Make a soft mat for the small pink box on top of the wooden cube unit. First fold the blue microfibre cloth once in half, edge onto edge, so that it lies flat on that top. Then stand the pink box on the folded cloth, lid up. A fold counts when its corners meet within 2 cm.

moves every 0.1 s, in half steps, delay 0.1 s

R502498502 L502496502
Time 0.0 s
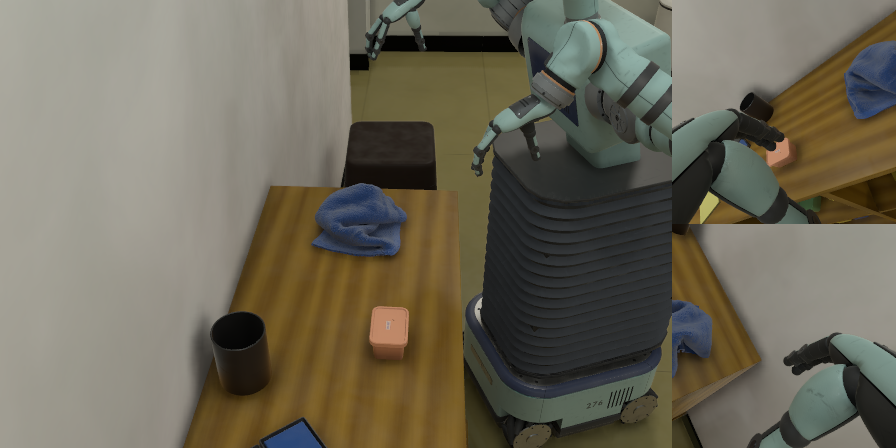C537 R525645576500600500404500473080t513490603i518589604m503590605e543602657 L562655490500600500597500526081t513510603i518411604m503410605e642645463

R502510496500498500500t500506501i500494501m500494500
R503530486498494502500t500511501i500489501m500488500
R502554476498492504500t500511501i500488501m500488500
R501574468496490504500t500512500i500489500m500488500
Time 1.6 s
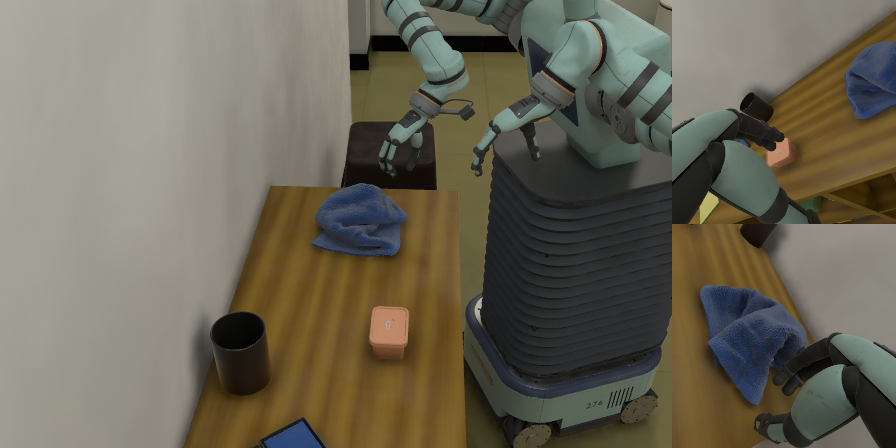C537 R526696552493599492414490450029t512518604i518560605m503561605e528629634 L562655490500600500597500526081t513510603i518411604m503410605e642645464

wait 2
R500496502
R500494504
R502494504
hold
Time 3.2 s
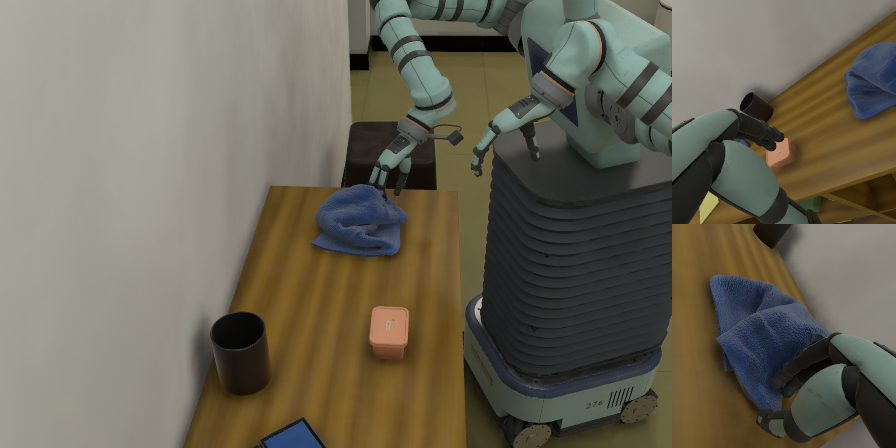C537 R520707546492599491417488445023t513522604i518558605m503558605e526638630 L561655490500600500597500526081t513510603i518411604m503410605e642645464

hold
R502498502
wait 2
Rt501499500
R502498502
R502502502
R502504502t501499501
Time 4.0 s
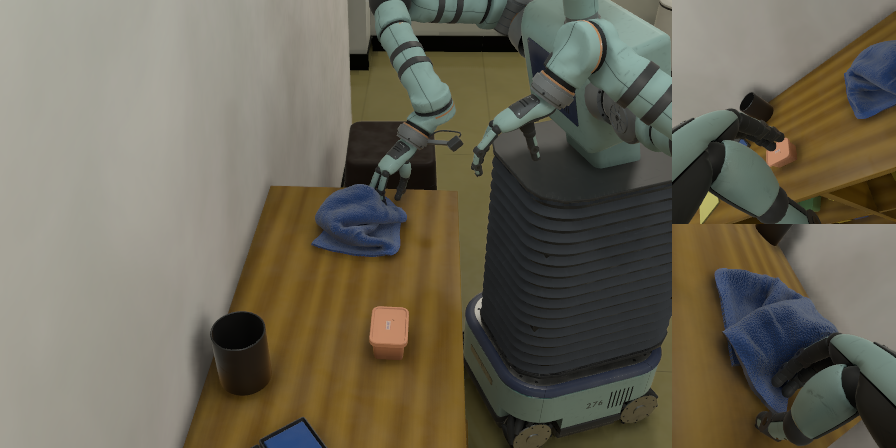C537 R520710546492599491417488445025t512521604i518559605m503558605e526639630 L562655490500600500597500526081t513510603i518411604m503410605e642645464

R500506502t501498501
L502498502
Rt501498501i500499500
Rt500504500i500495500m500495500
hold
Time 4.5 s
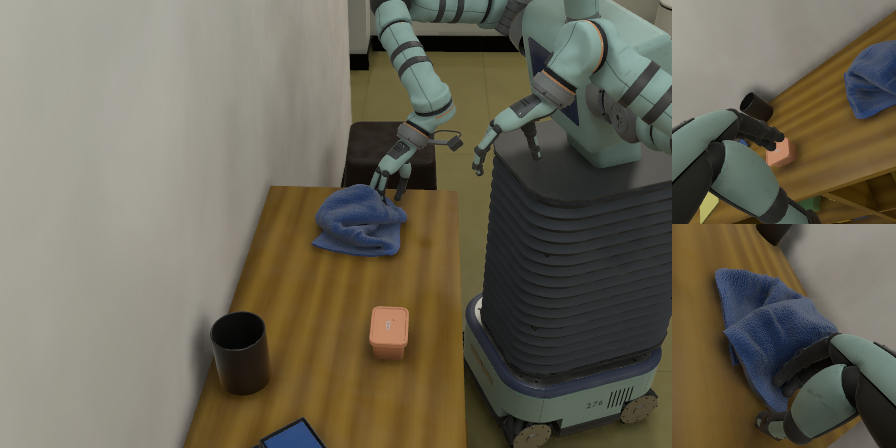C537 R520710546492599491418488445025t513521604i518558605m503558605e526640630 L562655490500600500597500526081t513510603i518411604m503410605e642645464

R500504502t500505500i500495500m500495500
Ri500494500m500495500
Rt500505500i500494500m500495500
R500504502t500505500i500494500m500495500
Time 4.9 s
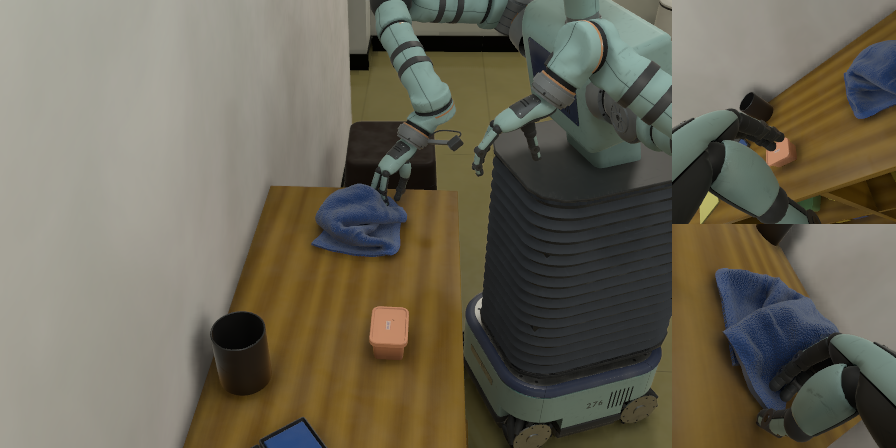C537 R520710546492599491418488445017t512523605i518553606m503553605e526640630 L562655490500600500597500526081t513510603i518411604m503410605e642645464

Rt500505500i500494500m500495500
Rt500505500i500494500m500495500
Rt500506500i500493499m500495500
Rt500506500i500493499m500495500
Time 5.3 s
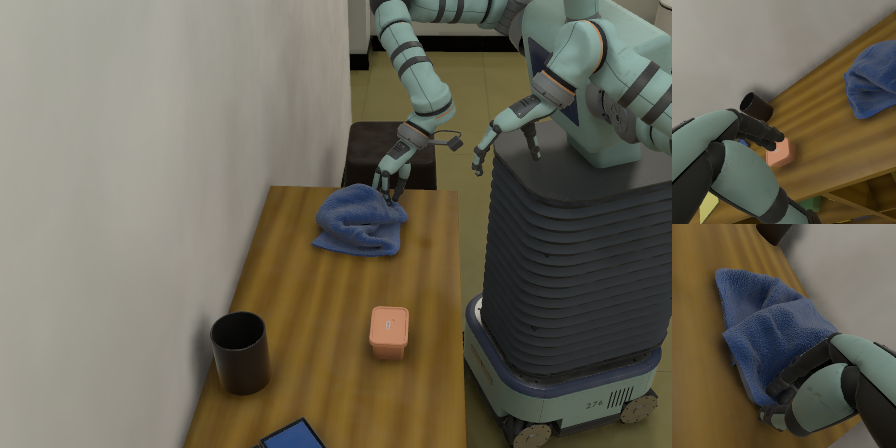C537 R520710546492599491418488445007t513527605i518546606m503547605e526640630 L562655490500600500597500526081t513510603i518411604m503410605e642645464

R500506502t500507500i500493498m500495500
R500506502t500509499m500494500
Rt500506499i499497499m500494499
Rt501512496i498493497m500496498
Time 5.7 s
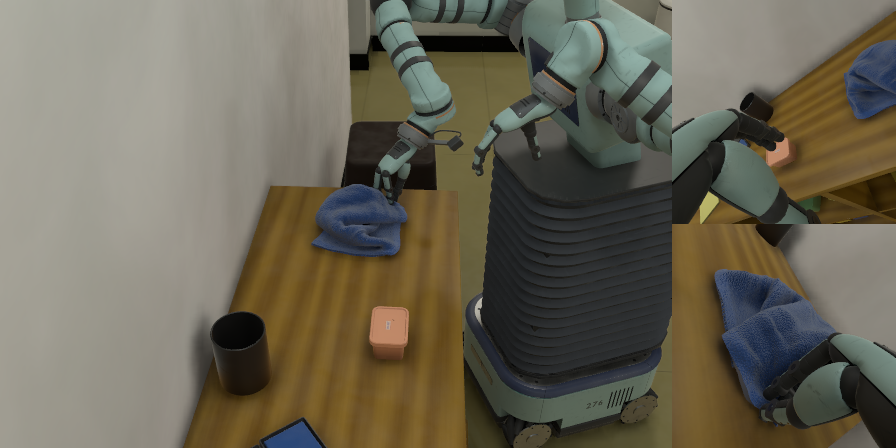C537 R520709546492599490418488445001t512529606i519542606m503544606e526640630 L562655490500600500597500526081t513510603i518411604m503410605e642645464

R502506504t502521493i498488495m501494496
Rt503528489i497483492m501491495
hold
R500504502i494485493
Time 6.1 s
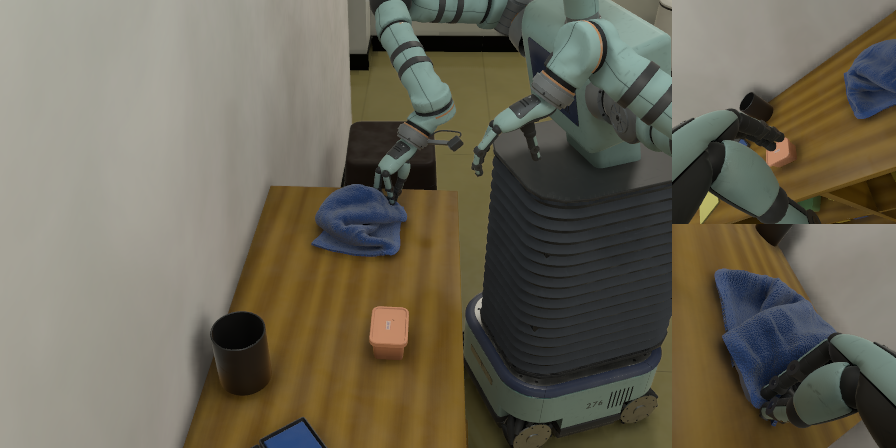C537 R520710546492599490418488445000t513530606i521541605m503542606e526639630 L562655490500600500597500526081t513510603i518411604m503410605e642645464

hold
Ri496484492
Lm500501500
R499494506 L495504510498498500500t500494501i500506501m500506500
R499476508 L488516519498494502500t500489501i500511501m500512500
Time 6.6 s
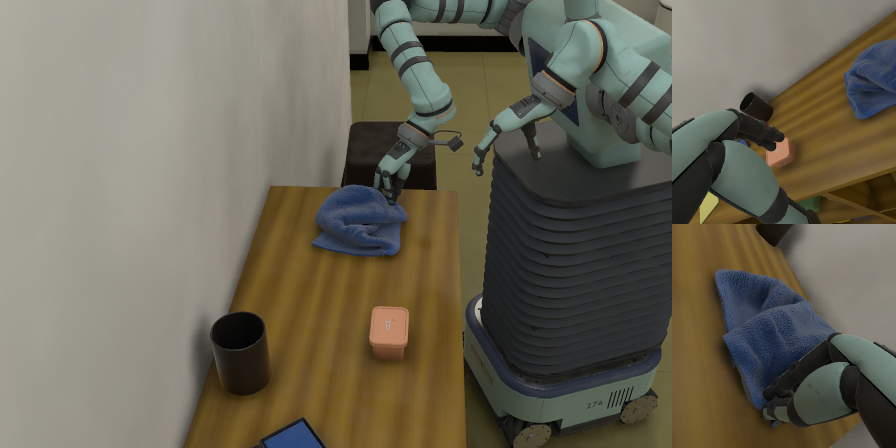C537 R520709546492599491418488445000t511530606i519541605m503542606e526640630 L562655490500600500597500526081t513510603i518411604m503411605e642645464

R497452510 L479528532496488504500t500488501i500512501m500512500
R495432514 L472540543494484503500t500488500i500511500m500512500
R486428519 L469546549496482504500t500489500i500511500m500512500
R474434523 L467548549496480504500t500488500i500511500m500512500
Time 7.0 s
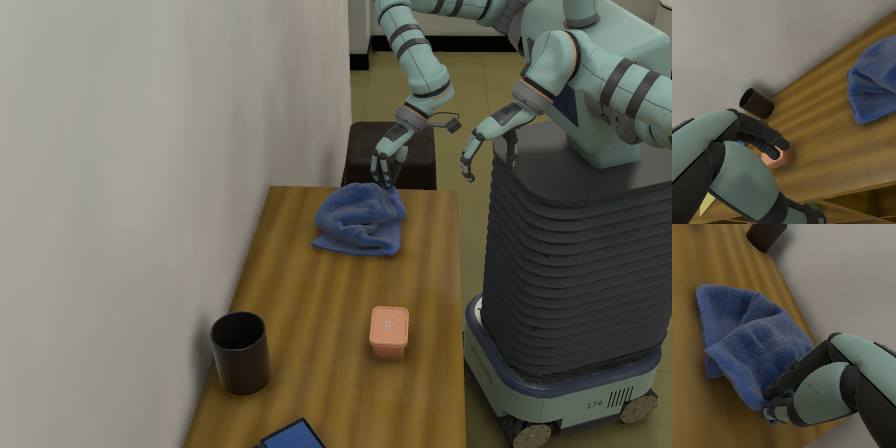C537 R518698548492599490418488445000t511530606i519541605m503542606e526633633 L556663497499600496593502536058t513496605i518426606m504425605e640637466

R459444528 L465548547494480503500t500487500i500511500m500512500
R451450531 L465550549494482503500t500489500i500511500m500510500
R445456531500496498500 L465550549496482504500t500493499i500505499m500503499e423418571
R439462526498492498500 L467550547495482506500t502473492i499518495m500509497e409448565
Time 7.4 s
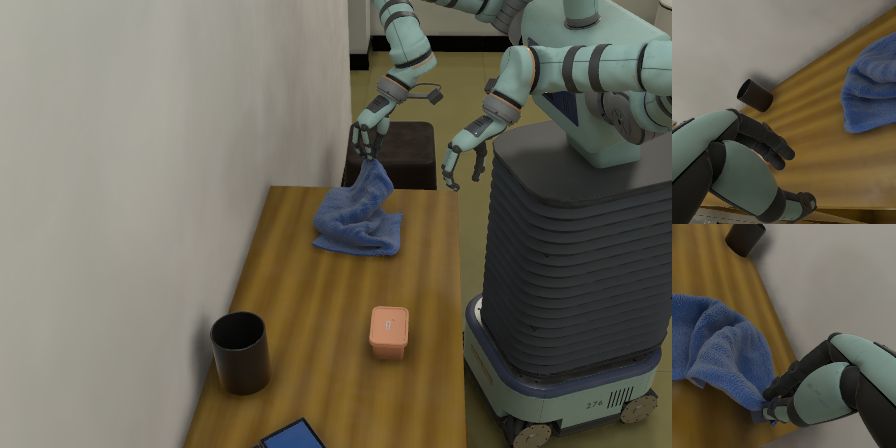C537 R509687554492599490418488444000t511530606i519541605m503542606e527627642 L548675507498600491587506549031t513483605i518439606m504439605e630614478

R434470522496486496500 L465550547495482506500t500498500i500502500m500502500e400474558
R430476517495478493500 L465550549496482504500t501488497i500509498m500506499e392512535
R436482514494478495500 L469544545496486504500t499511503i501493502m500498502e398560498
R449486509494482497500 L476534536498488504500e417596470
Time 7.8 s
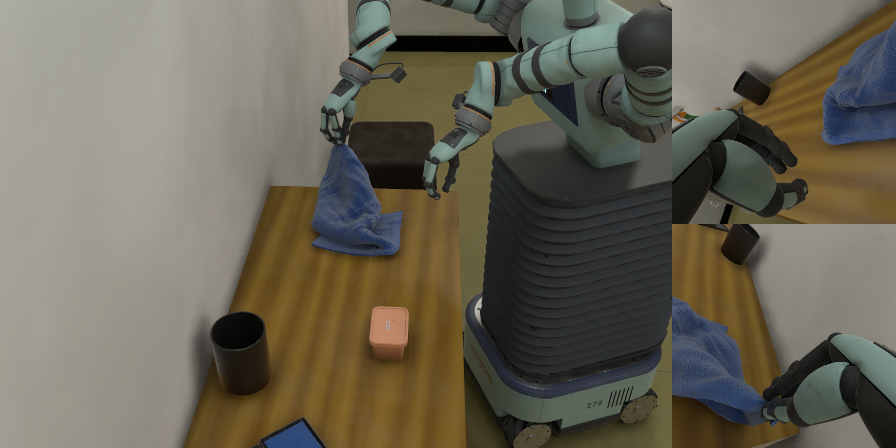C537 R494681558498599487425490435000t511530606i519541605m503542606e526629651 L540686517497599486579511560013t513471602i517447604m504444604e608608490

R469490505496488498500 L488518517500492504500e449588469
L498506504m500499500e482544482
hold
L504496502500500500500
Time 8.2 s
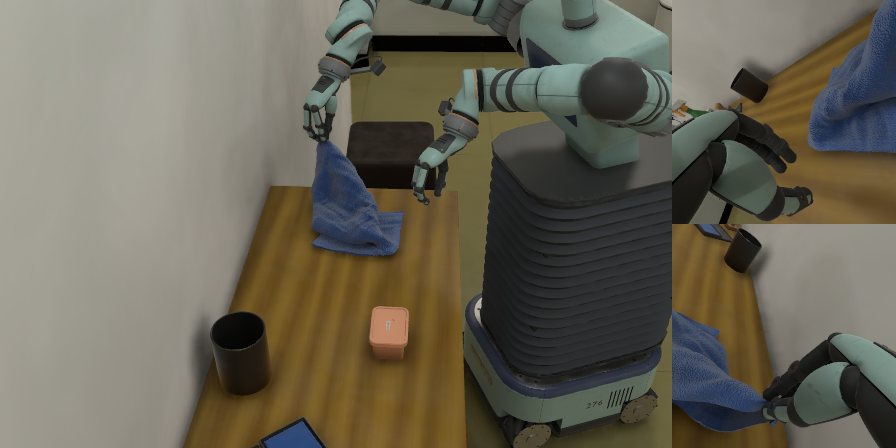C537 R488680558500599485430489430000t512530606i519541605m503542606e525632653 L537691520496599485576512564025t513479604i518441605m504441605e597623485

R502498502
hold
hold
hold
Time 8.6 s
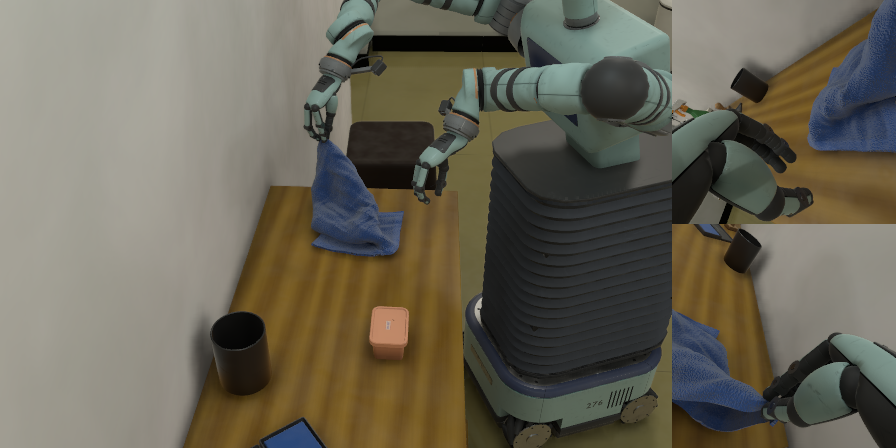C537 R488680558500599485430489430000t512530606i519541605m503542606e525633653 L537690521496599485576512564026t513480604i518441605m504441605e597623485

hold
hold
L504496498500498500500
L505494488502494500500
L506490477502488500500
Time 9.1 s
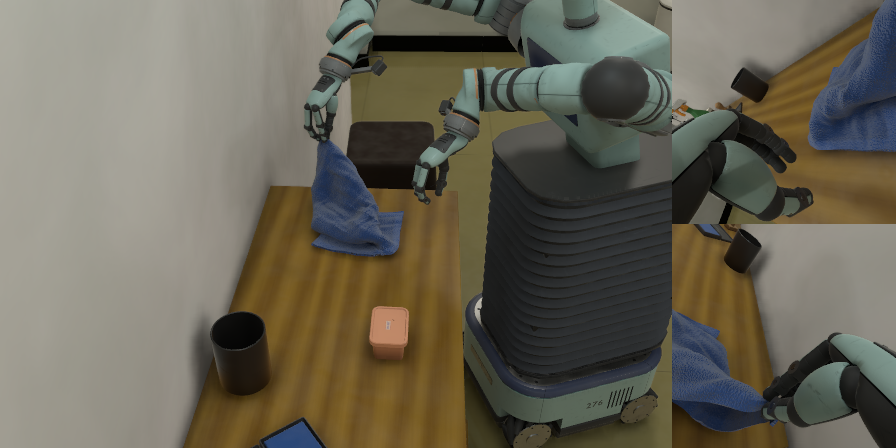C537 R488680558500599485430489430000t512530606i519541605m503542606e525633653 L537690520496599485576512564026t512480604i518441605m504441605e597622484

L510486465504480500500e519486496
L515484453506472503500e527480495
L520480444508466503500e535482491
L524478436512460503500e543482488
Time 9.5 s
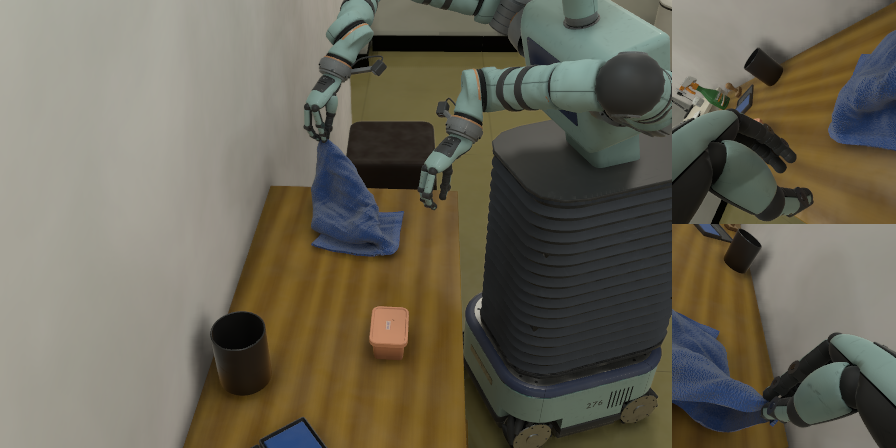C537 R488679558500599485430489430000t512530606i519541605m503542606e525632653 L539688512497599488565510575026t513480604i518441605m504441605e602620483

L531478431518452506500e550486485
L537478429523446506500e556490481
L543480432529442507500e560496482
L546484438535438510500e562504480
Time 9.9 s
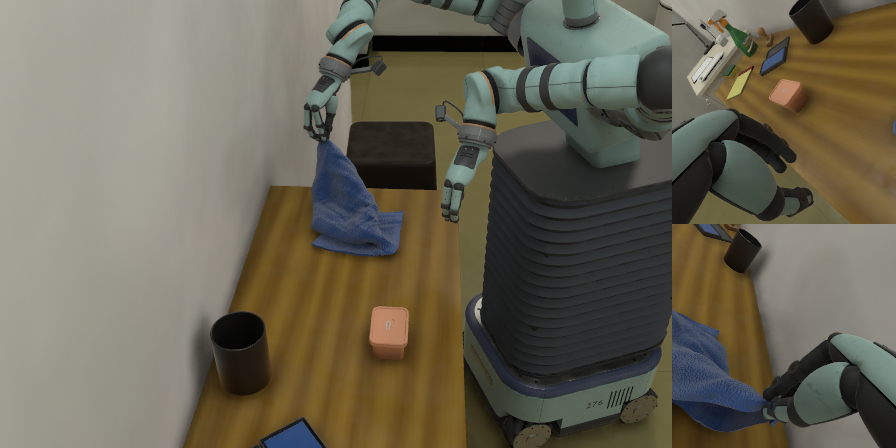C537 R488680558500599485430489430000t512530606i519541605m503542606e525632653 L545684498495600502535500594026t513480604i518441605m504441605e615617479

L548492446541434510500e563514476
L544500458547434509500e561526474
L539510474551440509500e553538473
L528516485551448509500e545550472
